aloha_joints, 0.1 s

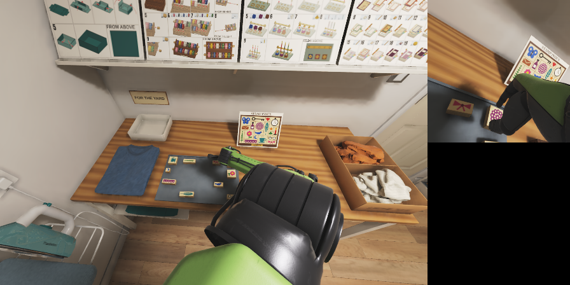R joints -14 41 89 -66 83, 355 -520 79, 1 -5 -100, 34 -94 5, 17, tips 15 25 125, 15 69 125, 6 44 74, -10 40 66. Torso joints 855. Base. Head -52 49. Camera 94 -63 828, 41 -52 -75, -78 -62 0
[-0.240, 0.715, 1.548, -1.152, 1.455, 0.17, 0.015, 0.025, 0.125, 0.015, 0.069, 0.125, 0.006, 0.044, 0.074, -0.010, 0.040, 0.066, 0.855, 0.000, 0.000, 0.000, -0.901, 0.851]

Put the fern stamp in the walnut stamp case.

[-0.238, 0.714, 1.552, -1.158, 1.454, 0.17, 0.015, 0.025, 0.125, 0.015, 0.069, 0.125, 0.006, 0.044, 0.073, -0.010, 0.040, 0.065, 0.855, 0.028, 0.001, 0.101, -0.898, 0.851]
